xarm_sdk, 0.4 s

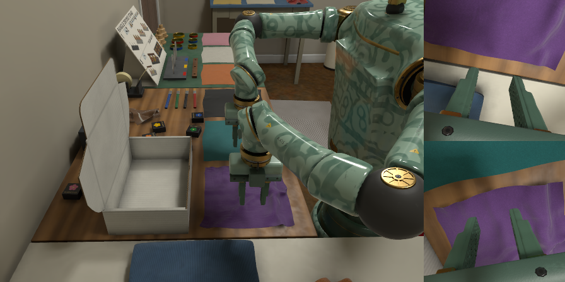R 426 0 99, 0 0 -100, -100 1 0, 36. L 426 232 99, -1 0 -100, -100 1 1, 38. Base. Camera 527 785 648, -1 -82 -57, -100 1 0
right.set_servo_cartesian([425.9, -0.4, 99.3, -179.8, -0.2, -90.8])
right.set_gripper_position(281)
left.set_servo_cartesian([425.8, 231.7, 98.7, 179.5, 0.1, -90.7])
left.set_gripper_position(290)
base.move(0.0, 0.0, 0.0)

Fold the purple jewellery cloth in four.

right.set_servo_cartesian([424.6, 2.5, 62.4, -179.8, -0.2, -91.6])
left.set_servo_cartesian([428.0, 225.1, 61.5, 179.5, 0.1, -91.6])
base.move(-0.1, 0.0, 0.0)
